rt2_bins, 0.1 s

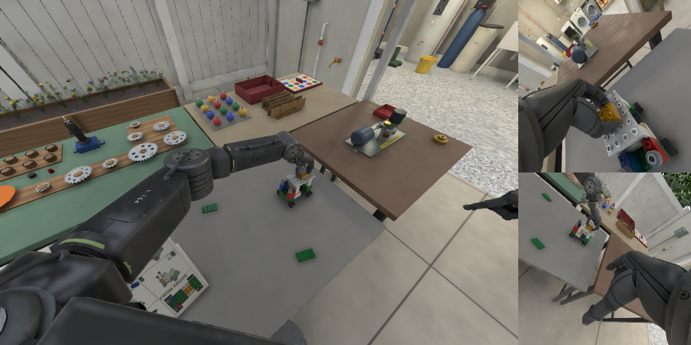R 373 -420 1091, -1 0 -100, 82 57 -1, 60, tips 13 -10 103, 13 87 105, 5 36 62, -8 34 55, -18 33 50. L 628 -74 893, 0 0 -100, -68 73 0, 27, tips 13 -18 104, 19 -57 105, 5 -58 105, -9 -36 47, -18 -35 43. Base. Head 10 48. Camera 131 11 1431, 66 12 -75, 17 -98 0

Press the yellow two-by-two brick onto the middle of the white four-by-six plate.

0 128 128 128 128 128 128 65 128 128 128 128 128 128 128 128 128 128 128 128 128 128 128 128 128 128 128 128 128 165 128 128 128 128 127 128 128 127 128 128 128 128 128 128 128 128 128 128 128 128
